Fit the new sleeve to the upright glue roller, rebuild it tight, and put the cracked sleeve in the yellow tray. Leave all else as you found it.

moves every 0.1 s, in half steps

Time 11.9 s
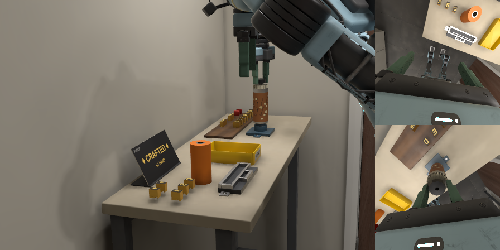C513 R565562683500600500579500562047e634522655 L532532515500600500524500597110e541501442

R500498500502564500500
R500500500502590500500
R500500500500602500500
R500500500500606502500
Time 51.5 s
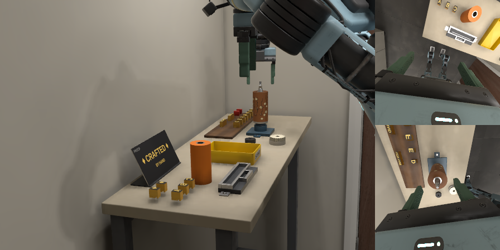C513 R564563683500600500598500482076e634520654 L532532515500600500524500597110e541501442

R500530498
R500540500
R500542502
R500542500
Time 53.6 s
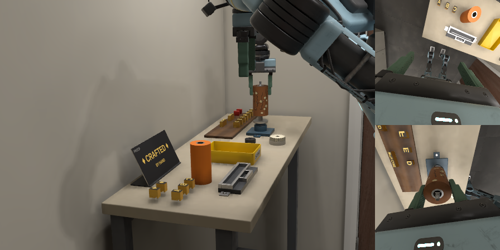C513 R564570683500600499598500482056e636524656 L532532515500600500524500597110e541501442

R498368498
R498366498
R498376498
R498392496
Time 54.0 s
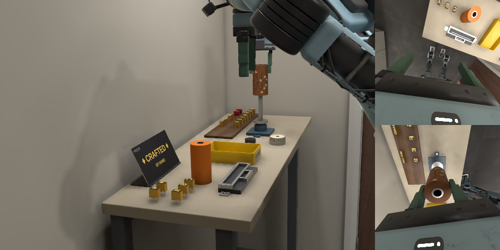C513 R564550684500600499598500482056e632515652 L532532515500600500524500597110e541500442

R498402496
R500416496
R500434496
R500462500
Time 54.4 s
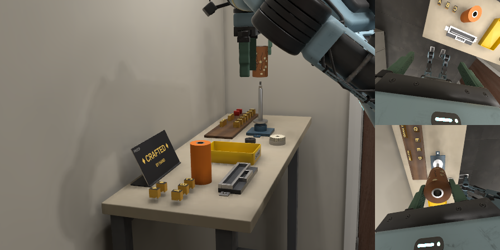C513 R564535683499600500598501483056e628507648 L532532514500600500524500597110e541500442

R498500502
R500512502
hold
R502496498
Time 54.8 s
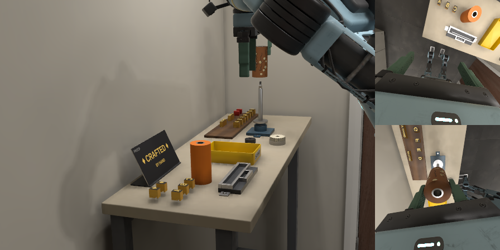C513 R564536683499600500598501483056e627507647 L532532515500600500524500597110e541501442

hold
B499503502
B498507507
B497513512
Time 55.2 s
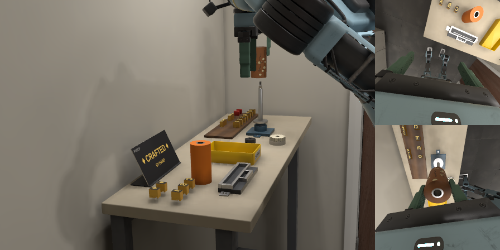C513 R562536681499600500599501484056e626507646 L532532512500600500523500597110e542501440

B496518517
B494523520
B493527524
B492530527
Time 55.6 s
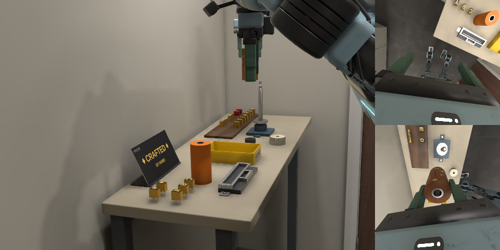C513 R551536664499600500600501490056e618507635 L532532494500600500516500599110e546501424

B492533530
B491535532
B490537534
B490537534
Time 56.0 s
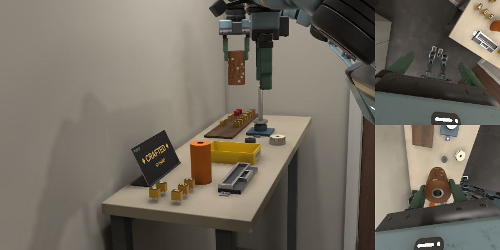C513 R537536639499600500600501500056e607507617 L535532467500600500507500600110e555501400

B491536533
B491534531
B491532530
B492530528
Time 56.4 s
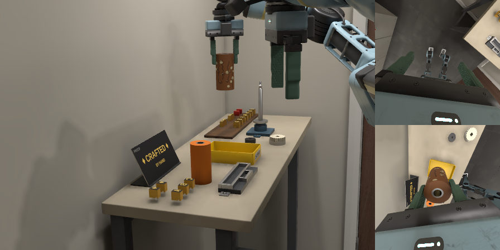C513 R526536613499600500600501509056e597507598 L540532443500600500497500600110e567501377

B493527524
B495523520
B496518517
B497513512
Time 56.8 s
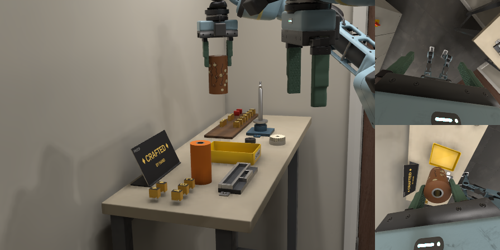C513 R520535597499600500599501515056e592507584 L544532427500600500492500600110e575501362

B498507507
hold
hold
hold
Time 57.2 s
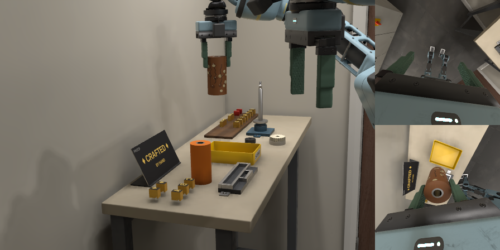C513 R520536595499600500599501516056e591507582 L545532426500600500491500600110e577501360

hold
hold
hold
hold
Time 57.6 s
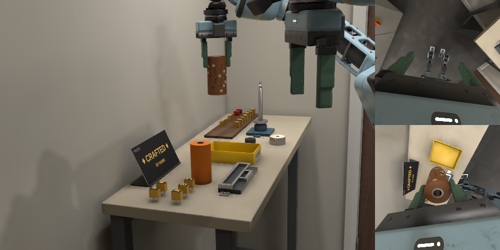C513 R520536595499600500599501516056e591507582 L545532425500600500491500600110e577501360

R514502514
R532506528
R548518542e544516532
R552532545e552514531
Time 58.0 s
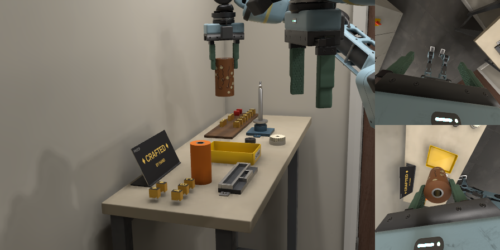C513 R527539601499600500599501516056e597510586 L545532425500600500491500600110e577501360

R536560534e546526532
R518584516e532542532
R508598506
R506598504500500498500
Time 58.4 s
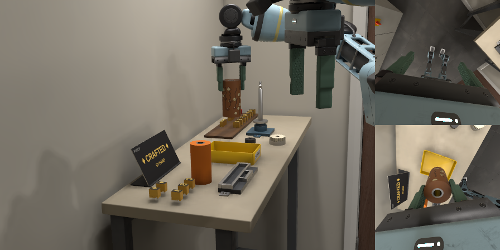C513 R531558605499600500599501516056e605519593 L545532425500600500491500600110e577501360

R506588504
R506576504
R504558502
R502540500
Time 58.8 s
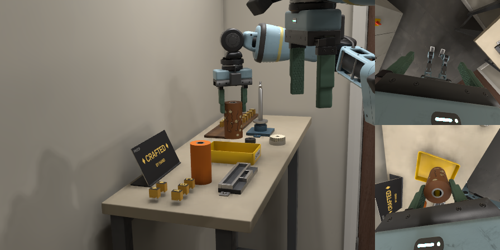C513 R532573606500600500599500516056e607529597 L545532426500600500491500600110e577501360

R502518500
hold
hold
hold
R500512500
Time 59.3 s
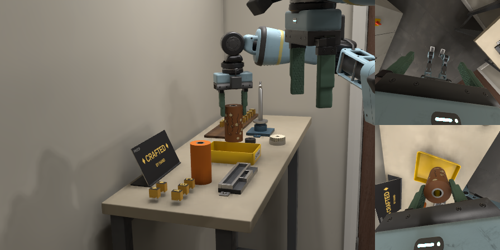C513 R532575606500600500599500516056e608531598 L545532425500600500491500600110e577501360

R500530500
R500544500
R500544500
R500538500
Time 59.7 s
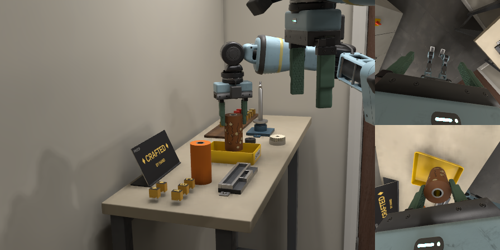C513 R532583606500600500599500516056e608536599 L545532425500600500491500600110e577501360

R500528500
R500520500
R502516500
R502508500
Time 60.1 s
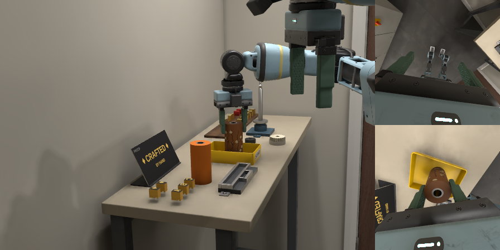C513 R532589606500600500599500516056e608539600 L545532425500600500491500600110e577501360

hold
hold
R500502498500500500513
hold
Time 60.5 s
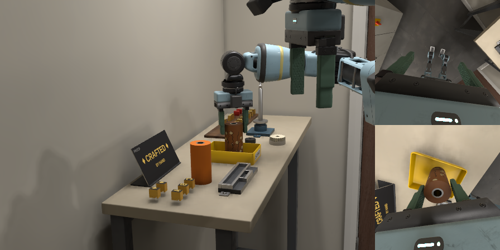C513 R532589606500600500599500516068e609539600 L545532425500600500491500600110e577501360

R500502500
hold
R500496500
R500476500
R498454496500500500507
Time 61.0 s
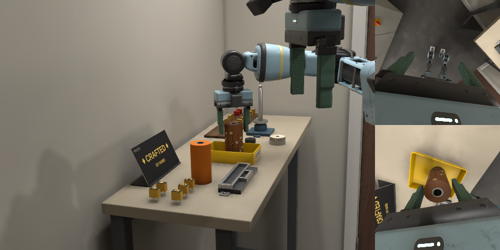C513 R532587606500600500599500516069e609538599 L545532425500600500491500600110e577501360

R492438482
R482434464
R465456436
R455486412
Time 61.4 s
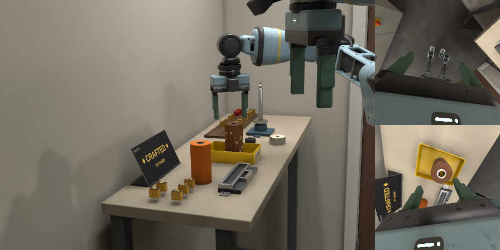C513 R528575598500600500599500516076e604526596 L545532425500600500491500600110e577501360

R451502400
R449502399
R449502399
R449500401
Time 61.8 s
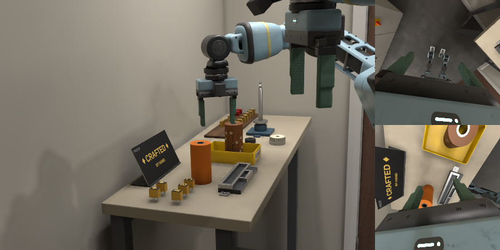C513 R517575577500600501599500516076e593516588 L545532425500600500491500600110e577501360

R453500406
R457502416
R467502436
R478500456
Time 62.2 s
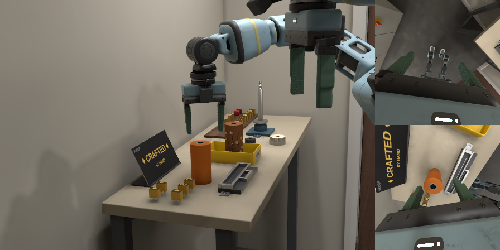C513 R508575559500600501599500516076e581510578 L545532425500600500491500600110e577501360

R488500478
R496500494
hold
hold
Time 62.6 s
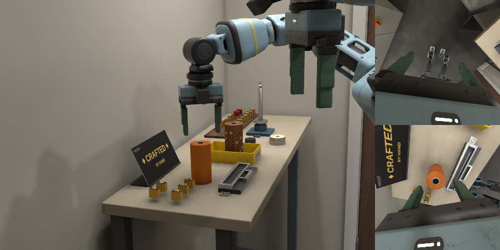C513 R506575556500600501599500516076e580510576 L545532425500600500491500600110e577501360

R500500500
R500502500
R496520500
R492540500
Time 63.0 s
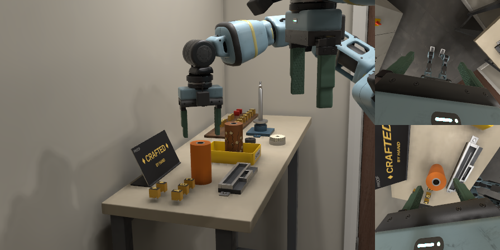C513 R506578556500600501599500516076e579510576 L545532425500600500491500600110e577501360

R492552500
R496552500498500500500
R500548500
R502540500
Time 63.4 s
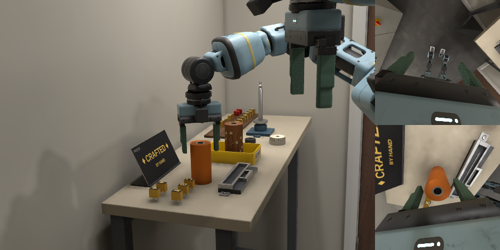C513 R505589556500600500599500516076e577515577 L545532425500600500491500600110e577501360

R502522498
R500508498
hold
R500500500500500500469
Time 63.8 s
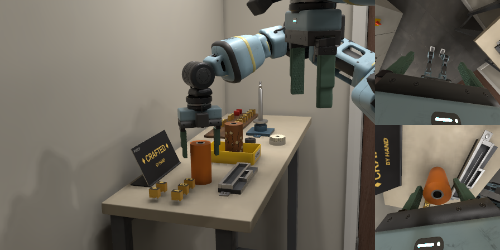C513 R505591556500600500599500516076e576516577 L545532425500600500491500600110e577501360

hold
hold
hold
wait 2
R500496500
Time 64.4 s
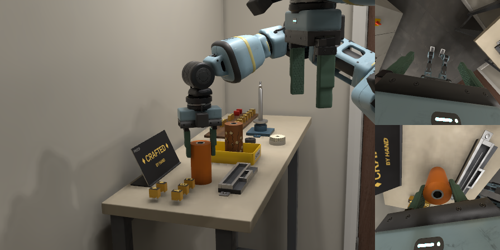C513 R505591556500600500599500516056e576516577 L545532425500600500491500600110e577501360

R500478500
R500452500
R498424500e512470492
R500404500e514462488
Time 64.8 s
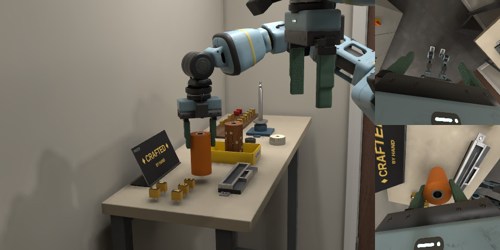C513 R505582556500600500599500516056e578512576 L545532426500600500491500600110e577501360

R500394500
R500394500
R500394502
R502394506
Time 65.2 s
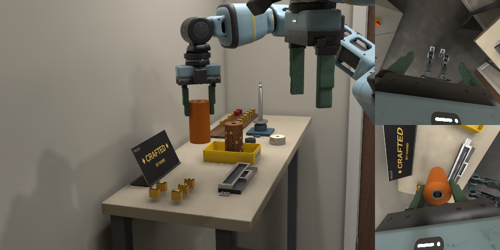C513 R505560557500600500599500516056e580505573 L545532425500600500491500600110e577500360

R506398522
R514408540
R525428564
R531448582
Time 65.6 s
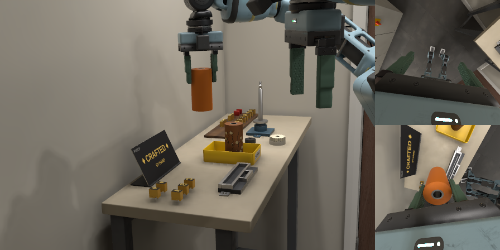C513 R508540565500600500599501516056e583501572 L545532425500600500491500600110e577500360

R535474594
R537490598502500500500
R537498594
R533500582
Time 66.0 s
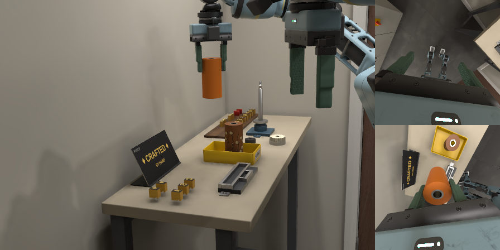C513 R516537585500600500599500516056e590504579 L545532426500600500491500600110e577500360

R525500562
R516500542
R508498520
hold
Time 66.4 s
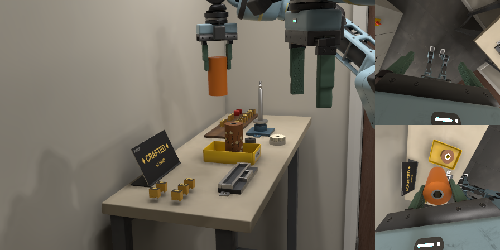C513 R520538595500600500599500516056e592506582 L545532425500600500491500600110e577500360

hold
hold
B500499499
B501495496
B502490491
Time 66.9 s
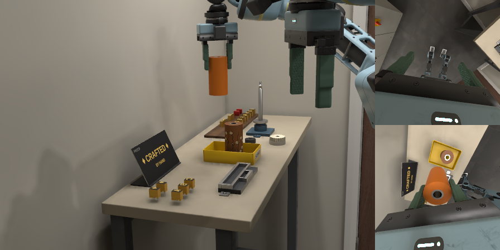C513 R521537596500600500599500516056e593506583 L544532426500600500491500600110e577500361

B504484486
B505479482
B505475478
R500500502 B506471475
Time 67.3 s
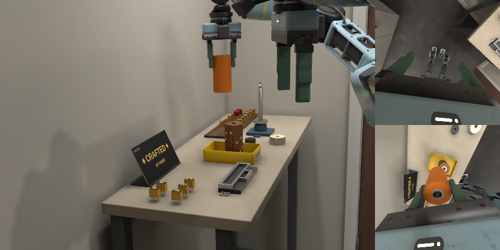C513 R524537608500600500599500511056e597506594 L541532438500600500496500600110e569500373

B507468472
B507465469
B507464468
B508463467
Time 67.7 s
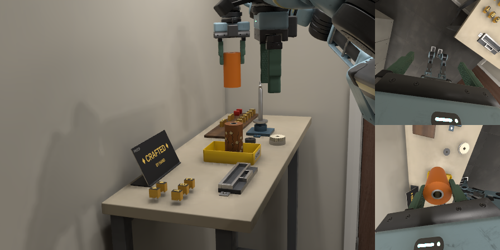C513 R536538636500600500600500502056e605506613 L535532465500600500505500600110e558500395

B508463467
B507464468
B507465470
B506468472
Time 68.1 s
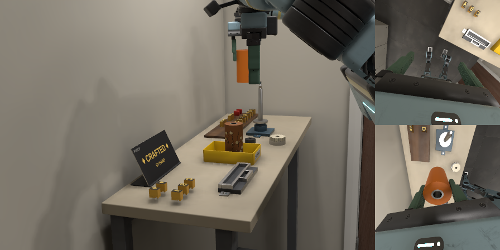C513 R549538661500600500600500492056e616506632 L532532491500600500515500599110e548500419

B506471474
B505475477
B505479482
B504484486
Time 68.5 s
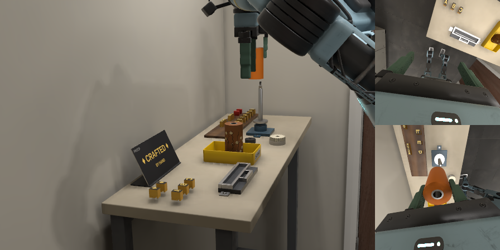C513 R559538677500600500599500486056e625506644 L532532508500600500521500598110e542500437

B502489490
B501495495
hold
hold
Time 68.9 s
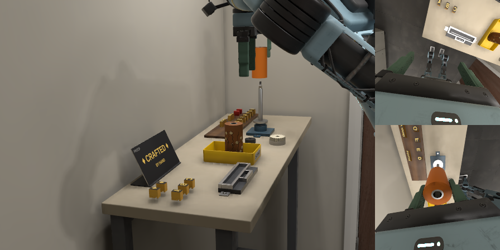C513 R564538683500600500599500483056e628506648 L532532515500600500524500597110e541500442

hold
hold
R502500502
R506510500
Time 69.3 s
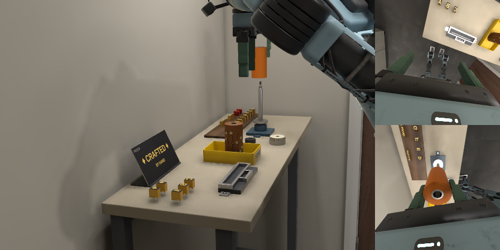C513 R563538683500600500599500483056e627506648 L532532515500600500524500597110e541500442

R508524500
R508534502
R504536502
R502536500
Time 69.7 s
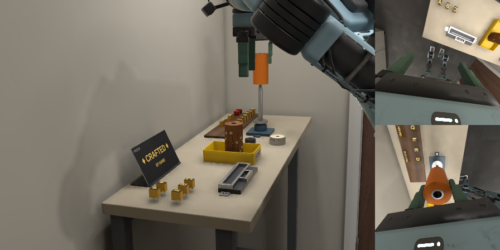C513 R565545683500600500599500483056e631510650 L532532515500600500524500597110e541500442

R500536498
R502550500
R502566502
R502580504
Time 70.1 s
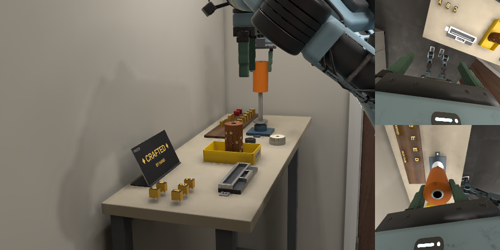C513 R564553683499600501599501483056e634514652 L532532514500600500524500597110e541500442

R502584502
R502584502
R502584502
R504578502
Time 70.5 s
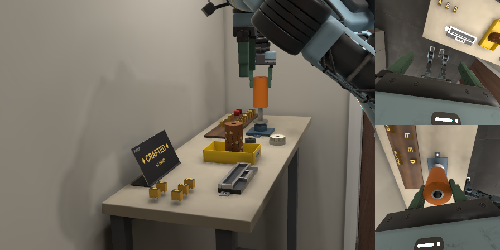C513 R564565683499600501599501483056e636520655 L532532514500600500524500597110e541500442

R504568502
R504556502
R504548502
R504542502
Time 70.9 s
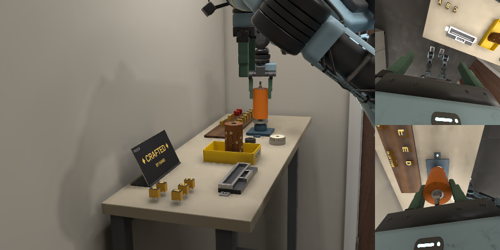C513 R564577683499600501599501484056e637524656 L532532514500600500524500597110e541500442

R504538502
R504528500
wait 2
R504518502
R502510502
R502504502
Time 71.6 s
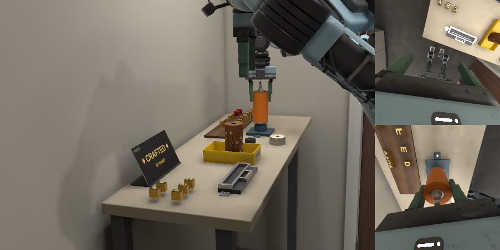C513 R564579683499600501599501483056e637525656 L532532514500600500524500597110e541501442

R502502502498500500513
hold
R502500500
hold
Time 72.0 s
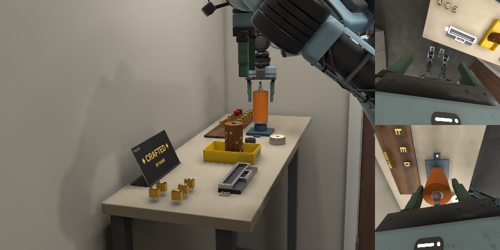C513 R565579683499600500599501483069e637525657 L532532515500600500524500597110e541500442

R500496498
R498478500500492498500
R500454498500484500500
R502434492502476500500
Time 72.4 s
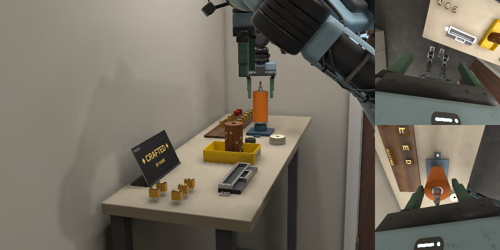C513 R564574683499600500599501489069e637523656 L532532515500600500524500597110e541500442

R504424482502468500505
R508428466500464500500
R512442452500464500500
R517458434500464498500
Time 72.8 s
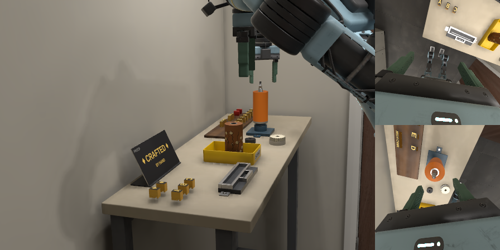C513 R566559676499600501599501514074e639519654 L532532515500600500524500597110e541500442

R521474420500462498500
R523492410498462500500
R523508408498464500500
R521528418500464498500
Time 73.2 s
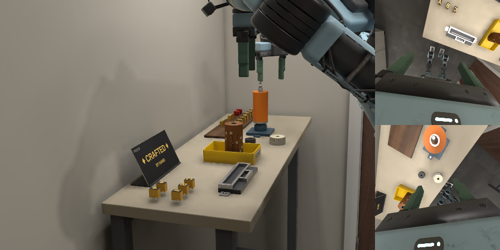C513 R570556658499600501591501541074e645522655 L532532515500600500524500597110e541500442

R515544432500464498500
R511562450498462500500
R510576466498462500500
R506592482498464500500
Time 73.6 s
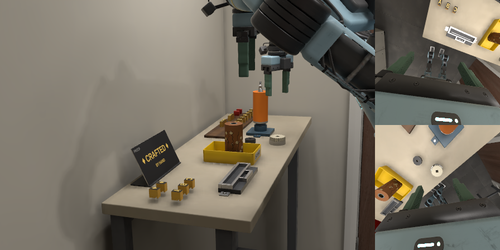C513 R573566647499600501578500562074e647531658 L532532515500600500524500597110e541500442

R502602492498464500500
R500600498500466500500
R500590500500470500500
R500570500500478500500
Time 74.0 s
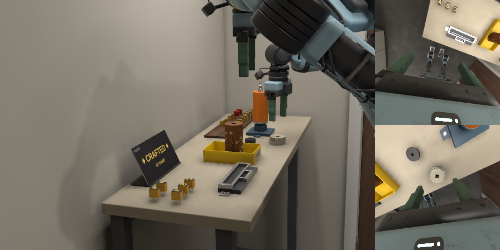C513 R573590645500600500557500582074e649542659 L532532515500600500524500597110e541500442

R500548500500484500500
R500524500
hold
hold
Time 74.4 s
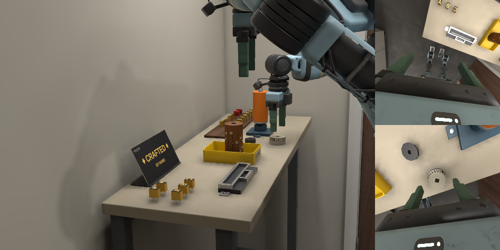C513 R573596645500600500551500586074e649544659 L532532515500600500524500597110e541500442

hold
hold
R498516500
R498534500
R500544500
